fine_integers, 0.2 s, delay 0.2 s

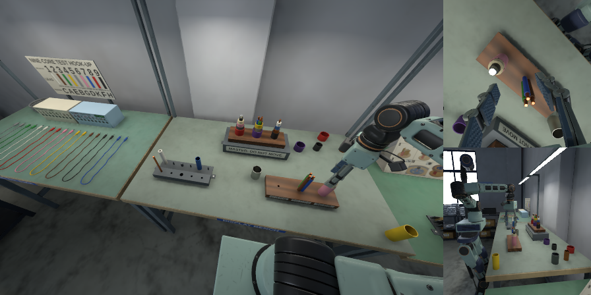R 365 -220 1062, 1 0 -100, -85 53 -1, 67. Base. Head 10 48. Camera -2 149 1553, 66 12 -74, 17 -98 0
36475,-21968,106246,-15155,27385,-97,6712,0,0,0,1757,8353

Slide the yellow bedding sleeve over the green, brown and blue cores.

32931,-31748,105533,-13911,28040,30,6712,-3,-3,0,1783,8343
